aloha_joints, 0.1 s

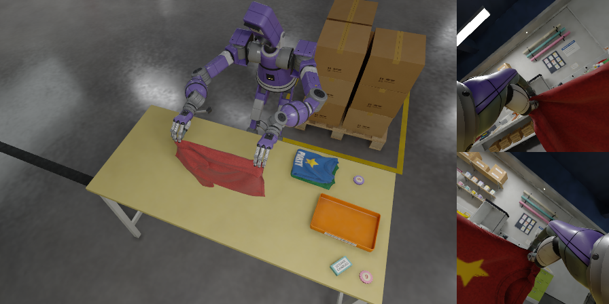R joints 109 27 -58 62 19 -38 47, 822 -191 396, 74 0 -67, 67 0 74, 0, tips 16 44 122, 22 59 126, 4 58 126, -13 51 122. L joints 116 30 -73 62 21 -36 58, 822 186 397, 74 0 -67, -67 0 -74, 1, tips 17 -45 122, 22 -60 126, 4 -60 125, -13 -54 122. Torso joints 420. Base. Camera 1497 395 1432, -53 -27 -80, -39 92 -5
[2.022, 0.517, -1.277, 1.086, 0.358, -0.636, 1.018, 0.01, 0.017, -0.045, 0.122, 0.022, -0.060, 0.126, 0.004, -0.060, 0.125, -0.013, -0.054, 0.122, 1.901, 0.478, -1.017, 1.082, 0.327, -0.663, 0.815, 0.00, 0.016, 0.044, 0.122, 0.022, 0.059, 0.126, 0.004, 0.058, 0.126, -0.013, 0.051, 0.122, 0.420, 0.000, 0.000, 0.000]

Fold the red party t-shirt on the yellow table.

[2.004, 0.541, -1.268, 1.135, 0.334, -0.656, 1.039, 0.00, 0.019, -0.068, 0.110, 0.020, -0.040, 0.117, 0.005, -0.051, 0.121, -0.013, -0.054, 0.122, 1.885, 0.497, -1.015, 1.128, 0.320, -0.688, 0.825, 0.00, 0.019, 0.069, 0.109, 0.020, 0.039, 0.117, 0.005, 0.047, 0.121, -0.013, 0.051, 0.122, 0.420, 0.000, 0.000, 0.000]
